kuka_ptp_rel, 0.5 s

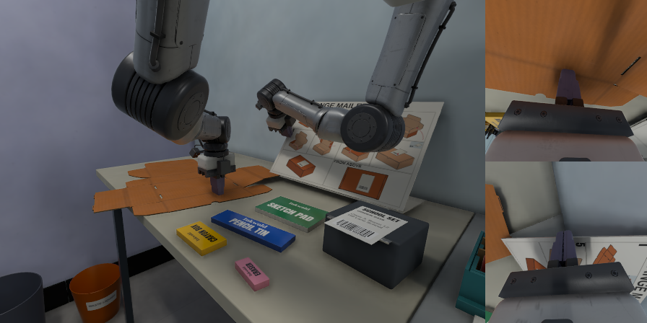R joints 6 -5 7 104 -46 -91 -17, 451 -361 158, 14 -67 -73, -3 -74 67, 0. L joints 32 -1 -62 62 29 -79 46, 456 -50 15, 0 -3 -100, -12 -99 3, 0. Torso joints 498. Base. Camera -85 368 260, 70 -67 -23, -69 -72 1

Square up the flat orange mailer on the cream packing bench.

R: PTP_REL {A1 0.09, A2 -0.08, A3 -0.10, A4 -0.30, A5 -0.13, A6 0.12, A7 0.23}
R: GRIP(5.0)
L: PTP_REL {A1 0.10, A2 0.02, A3 0.03, A4 -0.40, A5 0.03, A6 0.27, A7 -0.23}
SET_torso({t1 0.9})
SET_base({forward 0.0, left -0.1, turn_left -0.04})
